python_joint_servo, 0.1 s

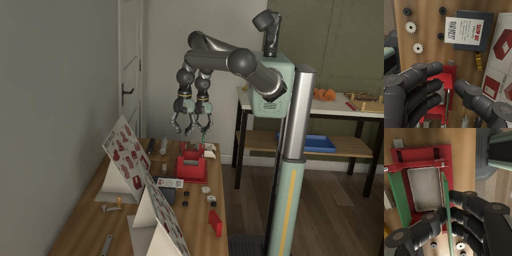R joints 110 3 -103 116 -69 17 23, 346 48 221, -9 0 -100, -100 0 9, 0, tips 0 -8 144, 23 7 146, 0 8 146, -23 7 146. L joints 137 55 -128 123 -78 23 -28, 438 301 306, -1 -1 -100, 100 0 -1, 14, tips 0 17 145, 23 -15 146, 0 -15 146, -23 -15 146. Torso joints 810. Base. Camera 385 1876 909, 1 -94 -35, -100 -3 6
right.servo_j([1.913, 0.060, -1.800, 2.028, -1.203, 0.293, 0.401])
right.gripper.move(0.000)
right.move_thumb(0.000, -0.008, 0.144)
right.move_index(0.023, 0.007, 0.146)
right.move_middle(0.000, 0.008, 0.146)
right.move_ring(-0.023, 0.007, 0.146)
left.servo_j([2.395, 0.961, -2.230, 2.153, -1.368, 0.399, -0.491])
left.gripper.move(0.014)
left.move_thumb(0.000, 0.017, 0.145)
left.move_index(0.023, -0.015, 0.146)
left.move_middle(0.000, -0.015, 0.146)
left.move_ring(-0.023, -0.015, 0.146)
torso.move(0.810)
base.move(0.000, 0.000, 0.000)

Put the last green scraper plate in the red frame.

right.servo_j([1.908, 0.058, -1.802, 2.030, -1.201, 0.286, 0.404])
right.move_thumb(0.000, 0.026, 0.120)
right.move_index(0.023, -0.013, 0.135)
right.move_middle(0.000, -0.011, 0.137)
right.move_ring(-0.023, -0.012, 0.135)
left.servo_j([2.397, 0.964, -2.230, 2.158, -1.369, 0.399, -0.490])
